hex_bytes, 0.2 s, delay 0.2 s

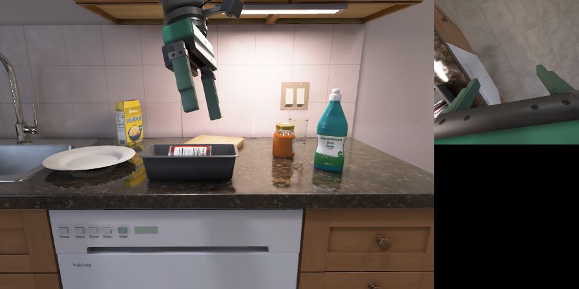R -21 49 426, 21 93 -30, -27 -24 -93, 110. Camera 256, 0 25 97, 100 0 0

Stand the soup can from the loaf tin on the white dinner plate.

7E27918028057E47FC3ED
